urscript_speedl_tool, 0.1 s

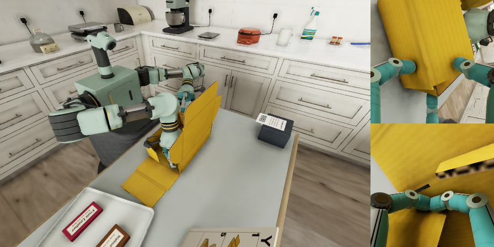R -40 540 399, 10 95 -29, 12 28 95, 0, tips 0 -9 130, 4 0 130, -10 3 132. L -10 472 629, -13 46 -88, -6 -89 -46, 58, tips 0 41 146, 30 -18 143, -30 -18 142. Base. Camera 555, 0 64 76, 100 1 0

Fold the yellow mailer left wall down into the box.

speedl(in_tool([0.000, 0.000, 0.000, 0.00, 0.00, 0.00]), a=5) # right
rq_move(241) # right
set_thumb([0.000, 0.000, 0.000]) # right
set_index([0.000, 0.000, 0.000]) # right
set_middle([0.000, 0.000, 0.000]) # right
speedl(in_tool([0.011, 0.010, 0.019, 0.14, 0.04, 0.31]), a=5) # left
rq_move(160) # left
set_thumb([0.000, 0.000, 0.000]) # left
set_index([0.000, 0.000, 0.000]) # left
set_middle([0.005, 0.003, -0.015]) # left
set_base([0.000, 0.000, 0.00])
